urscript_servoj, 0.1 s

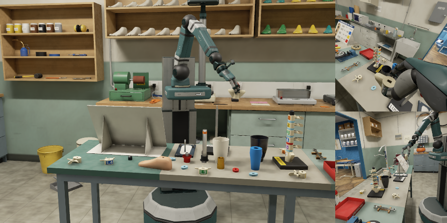R joints -26 10 127 -1 39, 508 253 335, 3 44 -90, 100 -8 0, 27, tips 15 26 124, 21 67 125, 4 67 125. Torso joints 716. Base. Camera 2258 -322 546, -98 10 -18, 10 99 0
servoj([-0.4494, 0.1670, 2.2185, -0.0126, 0.6827])
rq_move(184)
set_thumb([0.015, 0.026, 0.124])
set_index([0.021, 0.067, 0.125])
set_middle([0.004, 0.067, 0.125])
set_torso([0.716])
set_base([0.000, 0.000, 0.0000])

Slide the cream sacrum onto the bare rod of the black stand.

servoj([-0.3419, 0.1638, 2.2234, -0.0144, 0.6822])
rq_move(224)
set_thumb([0.016, 0.043, 0.119])
set_index([0.020, 0.056, 0.122])
set_middle([0.004, 0.061, 0.123])
set_base([0.000, 0.000, -0.0007])
